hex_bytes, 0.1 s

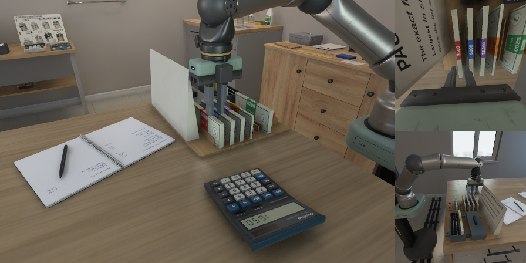R 39 252 560, 0 100 0, 89 0 45, 19. Base. Camera 350, -1 49 87, 100 1 0

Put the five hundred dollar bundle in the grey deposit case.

8117FA84D800800800D39800800800
